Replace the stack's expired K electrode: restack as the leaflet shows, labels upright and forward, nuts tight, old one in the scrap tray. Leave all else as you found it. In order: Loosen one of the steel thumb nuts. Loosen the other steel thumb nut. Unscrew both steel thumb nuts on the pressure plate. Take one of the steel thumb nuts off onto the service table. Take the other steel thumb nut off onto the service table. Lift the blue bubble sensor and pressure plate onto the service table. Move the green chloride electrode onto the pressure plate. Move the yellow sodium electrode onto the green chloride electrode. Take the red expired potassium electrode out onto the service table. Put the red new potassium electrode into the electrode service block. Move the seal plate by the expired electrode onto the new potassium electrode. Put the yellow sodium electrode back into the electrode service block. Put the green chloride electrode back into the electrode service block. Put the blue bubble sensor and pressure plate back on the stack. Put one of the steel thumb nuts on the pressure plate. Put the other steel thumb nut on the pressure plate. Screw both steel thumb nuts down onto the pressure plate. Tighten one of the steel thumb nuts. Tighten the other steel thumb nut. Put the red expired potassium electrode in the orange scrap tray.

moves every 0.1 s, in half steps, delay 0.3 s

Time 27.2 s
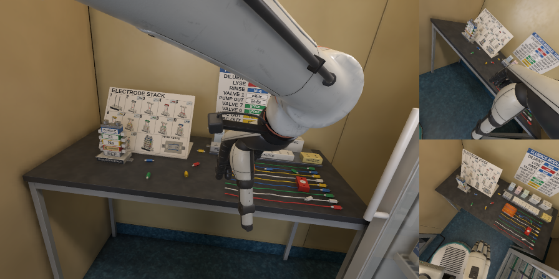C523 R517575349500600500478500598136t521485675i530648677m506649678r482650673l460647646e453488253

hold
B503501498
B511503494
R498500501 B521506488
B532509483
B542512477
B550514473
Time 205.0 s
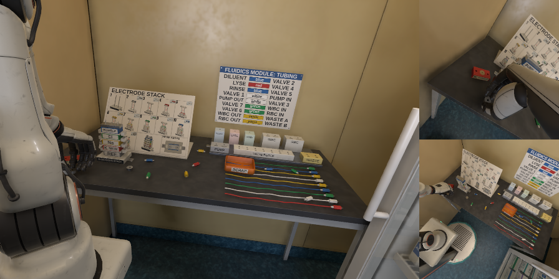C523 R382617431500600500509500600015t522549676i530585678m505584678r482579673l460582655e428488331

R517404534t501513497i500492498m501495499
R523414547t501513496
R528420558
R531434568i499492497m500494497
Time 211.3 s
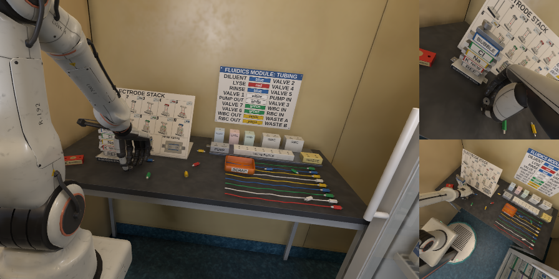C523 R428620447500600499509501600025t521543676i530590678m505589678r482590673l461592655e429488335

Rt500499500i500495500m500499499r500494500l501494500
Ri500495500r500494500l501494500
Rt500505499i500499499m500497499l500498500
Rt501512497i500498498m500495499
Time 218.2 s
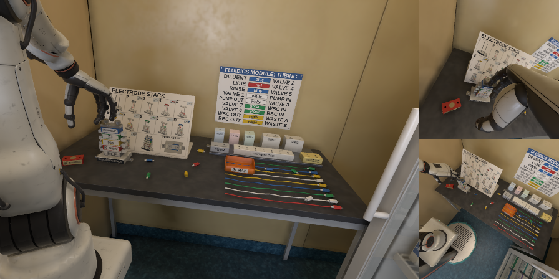C523 R393575447489599501544504590083t519506677i530630678m505589681r483644672l462638650e432488322

Rl500502499
R502500499l499504498
R503510498498502501500
R504520495
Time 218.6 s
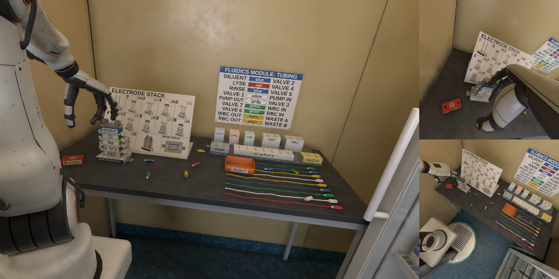C523 R393575447489599501544504590077t519506677i530630678m506578678r482649672l461643648e432488322

R503524498
R502518499
R498512501501502502500
R492506503
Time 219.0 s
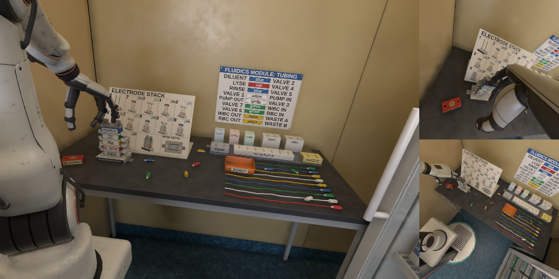C523 R394578447489599500545505589077t519506677i530631678m506578678r482650672l460647646e432488323

R479502516500500500500
R468500532
R480500546
R502500548
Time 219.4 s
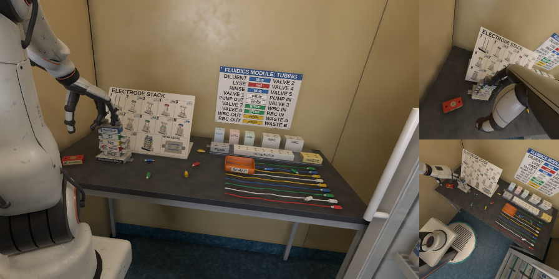C523 R392580448488599501545505589077t519506677i530631678m506577678r482650672l460647646e431488324

R528498532
R540498510
R544496495i499501499
R545498486i496502499r496503500
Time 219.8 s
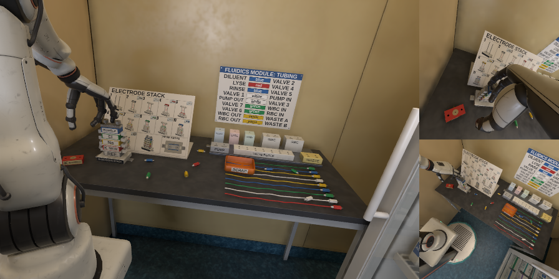C523 R389581457489599500545505589077t519506677i530631678m506577678r482650672l460647646e427488333

R537498469i493499499r492503500
R520498454i491492500r490498501
R491498452i494484501r492490503
R466498462i500484502r499487503
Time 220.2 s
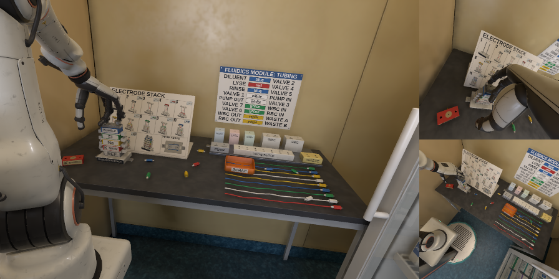C523 R396581457488599500542505590080t519506677i531638677m506577678r484655671l460647646e428488331

R456500490i504497501r504496501l501501499
R453500516i505506501r506502499
R474500538i504508500
R501500547i502505500r502503499
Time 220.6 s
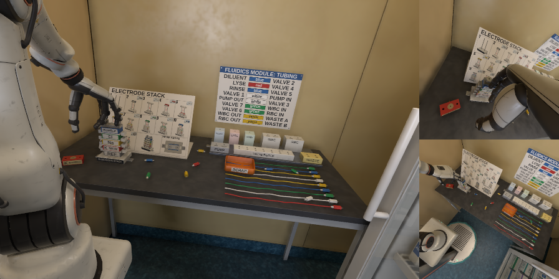C523 R394580449488599501545504589073t519506677i525622678m506577678r477645674l459646647e431488325

R528500532l499504498
R539498509i500501500
R545496493
R545498486i497503499r497501500
